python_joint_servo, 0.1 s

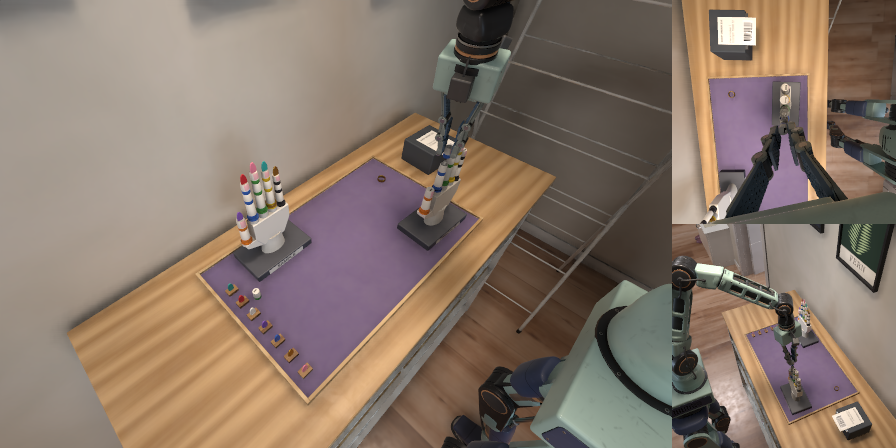R joints -25 16 -44 109 6 56 55, 451 -132 269, 3 -12 -99, -97 -24 0, 14. Torso joints 441. Base. Camera 219 416 658, 47 -47 -75, -71 -71 0
arm.servo_j([-0.428, 0.280, -0.771, 1.908, 0.109, 0.970, 0.955])
arm.gripper.move(0.014)
torso.move(0.441)
base.move(0.000, 0.000, 0.000)

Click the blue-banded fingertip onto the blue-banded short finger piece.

arm.servo_j([-0.432, 0.284, -0.767, 1.936, 0.110, 0.928, 0.962])
arm.gripper.move(0.000)
